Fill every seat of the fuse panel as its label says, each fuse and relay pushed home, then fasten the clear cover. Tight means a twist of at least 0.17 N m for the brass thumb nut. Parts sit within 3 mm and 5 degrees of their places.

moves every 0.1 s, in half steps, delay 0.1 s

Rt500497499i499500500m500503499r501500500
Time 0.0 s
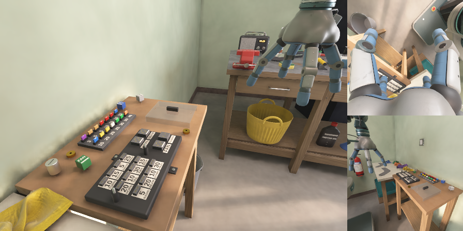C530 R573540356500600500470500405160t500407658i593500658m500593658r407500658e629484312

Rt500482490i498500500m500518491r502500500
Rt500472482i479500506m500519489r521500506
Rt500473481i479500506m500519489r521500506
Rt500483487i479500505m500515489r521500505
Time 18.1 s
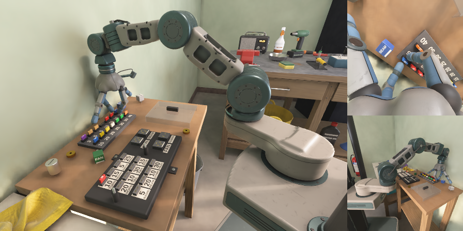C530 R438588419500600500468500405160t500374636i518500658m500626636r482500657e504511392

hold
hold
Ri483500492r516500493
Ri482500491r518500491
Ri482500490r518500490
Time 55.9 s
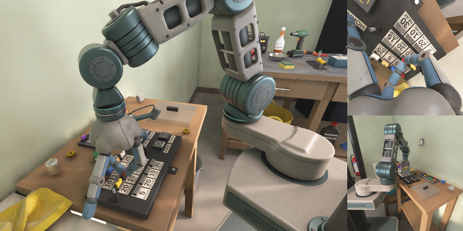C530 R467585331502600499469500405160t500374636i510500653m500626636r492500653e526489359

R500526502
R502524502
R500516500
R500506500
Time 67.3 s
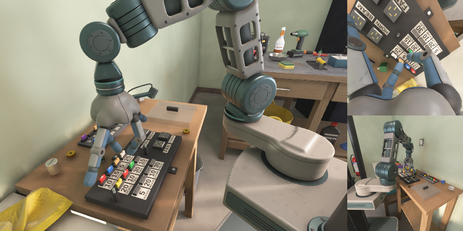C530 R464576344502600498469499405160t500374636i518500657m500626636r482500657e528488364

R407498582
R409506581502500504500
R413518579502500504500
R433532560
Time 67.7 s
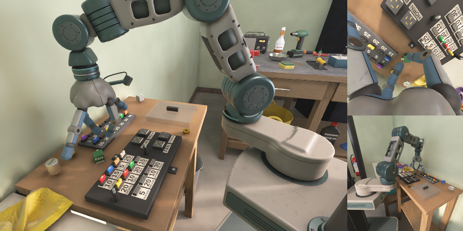C530 R445574361501600499469499405160t500374636i518500657m500626636r482500657e515494367

R454540540
R476536519
R493526507
hold
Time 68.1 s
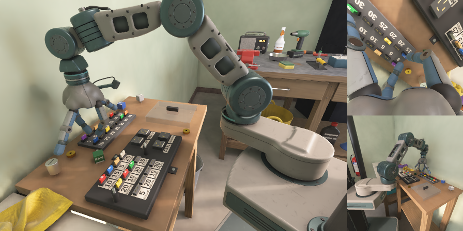C530 R435581370501600499469500405160t500374636i518500657m500626636r482500657e505501369

hold
R500500500
hold
hold
R500508500500502500500
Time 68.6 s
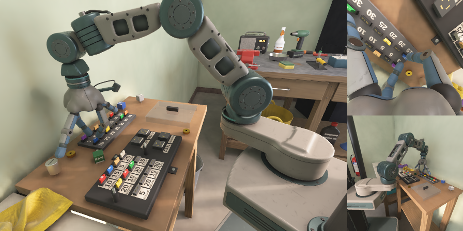C530 R435583370500600500469500405160t500374636i518500657m500626636r482500657e505501369

R500516500
R500520500500502500500
R500520500
R500516500
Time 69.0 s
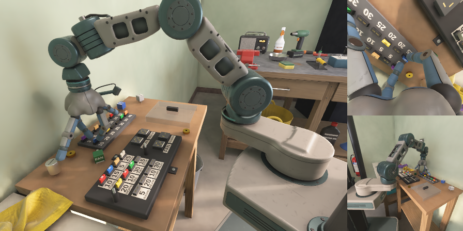C530 R434586370500600500468500405160t500374636i518500657m500626636r482500657e504502369

R500512500
hold
hold
hold
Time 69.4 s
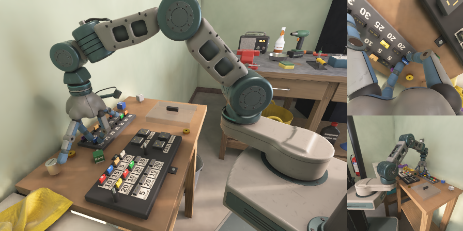C530 R435588370500600500467500405160t500374636i518500657m500626636r482500657e504502369

Ri482500491r516500493
Rr518500491
Ri482500490r518500490
Ri483500489r517500489
hold
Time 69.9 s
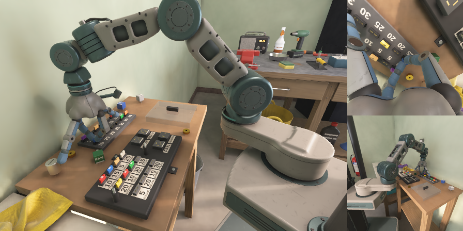C530 R435588370500600500467500405160t500374636i509500653m500626636r490500654e504502369

hold
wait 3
R500488500
R504476498
R524462485
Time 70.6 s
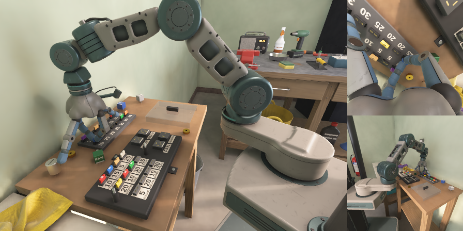C530 R435587370500600500467500405160t500374636i509500653m500626636r490500654e504502369

R553456468e554468498
R584464448500502500500
R607480433500504500500
R616494426500504498500
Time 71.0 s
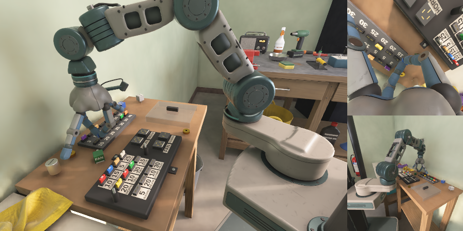C530 R444579364500600500467500406160t500374636i509500653m500626636r490500654e514496369

R614502426
R597512438500502498500
R575520453
R543522475
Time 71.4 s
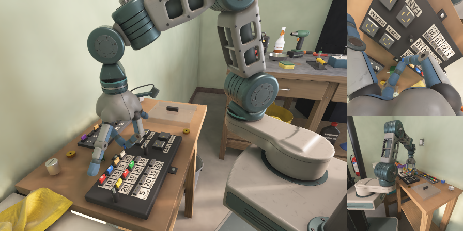C530 R467579349499600501465500406160t500374636i509500653m500626636r490500654e532488367

R517518490
R502512498
hold
hold
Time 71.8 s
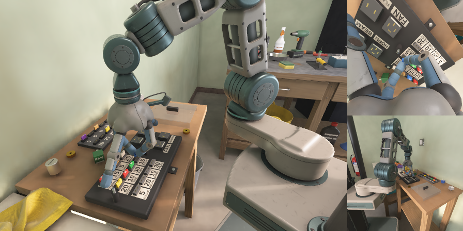C530 R473583346500600500465500406160t500374636i509500653m500626636r490500654e535487366

hold
R500502500500502504500
R500506500501502506500
R502510500
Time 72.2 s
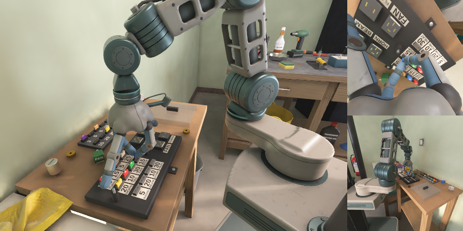C530 R472584346498600501464500407160t500374636i509500653m500626636r490500654e535487366

R502514500500500502500
R500516500
R500520500
R500524500
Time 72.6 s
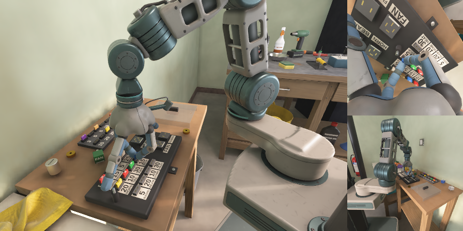C530 R473586346497600501464499407160t500374636i508500653m500626636r490500654e535487366

R500526500
hold
hold
R498508502
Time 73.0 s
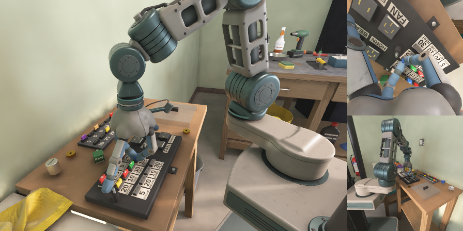C530 R473587346496600501464499407160t500374636i508500652m500626636r490500653e534487366

R500498502
R500496502
hold
hold
hold
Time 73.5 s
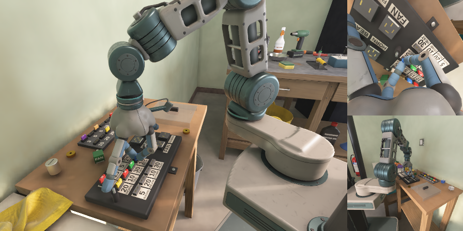C530 R473587346497600501464500407160t500374636i509500653m500626636r490500654e535487366

R498498500
R498496502
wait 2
Ri503500499r497500498
Ri508500500r492500500
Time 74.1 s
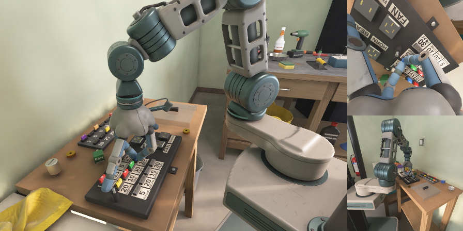C530 R473586346497600501464500407160t500374636i509500653m500626636r490500654e535487366

Ri508500500r492500500
Ri508500499r492500499
R500500498i506500503r496500502
Ri502500504r499500503
